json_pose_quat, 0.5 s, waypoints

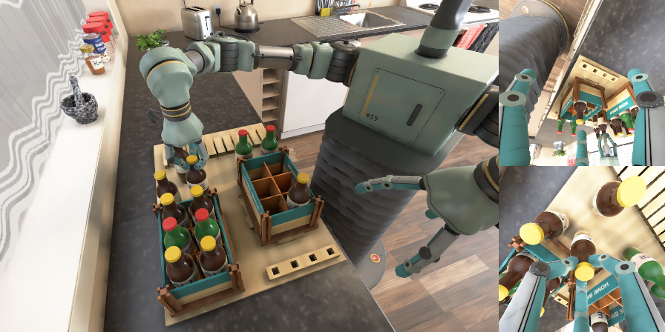R 577 -271 176, 0 0 -100, -99 14 0, 18, tips 0 -14 146, 17 10 146, -15 8 146. L 410 164 242, 3 -34 -94, 83 53 -17, 142, tips 0 82 147, 71 -41 147, -71 -40 147. Base. Camera 743 155 607, -45 -53 -72, -75 66 -2
{"right": {"position": [0.577, -0.271, 0.176], "rotation": [0.003, 0.654, -0.756, 0.001], "gripper": 0.018, "thumb": [0.000, -0.014, 0.146], "index": [0.017, 0.010, 0.146], "middle": [-0.015, 0.008, 0.146]}, "left": {"position": [0.410, 0.164, 0.242], "rotation": [0.091, 0.461, 0.871, -0.144], "gripper": 0.142, "thumb": [0.000, 0.082, 0.147], "index": [0.071, -0.041, 0.147], "middle": [-0.071, -0.040, 0.147]}, "base": [0.000, 0.000, 0.000]}

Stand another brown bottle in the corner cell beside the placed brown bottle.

{"right": {"position": [0.560, -0.234, 0.298], "rotation": [0.002, 0.671, -0.742, 0.000], "gripper": 0.019, "thumb": [0.000, 0.013, 0.129], "index": [-0.018, -0.011, 0.118], "middle": [0.018, -0.009, 0.120]}, "left": {"middle": [-0.071, -0.041, 0.147]}}
